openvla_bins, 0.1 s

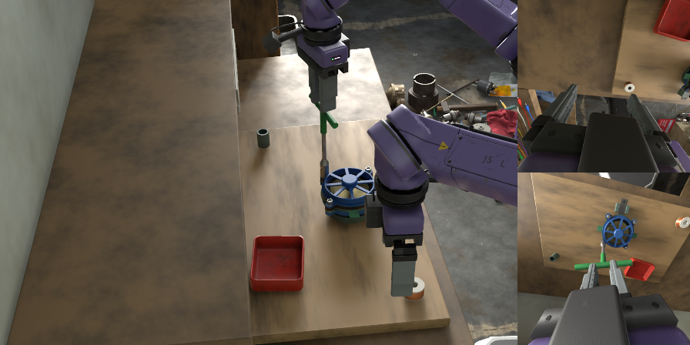R 114 -129 1341, 7 78 62, 41 54 -73, 24. L 196 125 1073, 7 78 62, 2 -62 79, 94. Base. Camera 982, -7 -78 -62

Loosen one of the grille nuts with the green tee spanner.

128 128 128 132 161 155 66 128 128 128 128 128 128 255 128 128 128
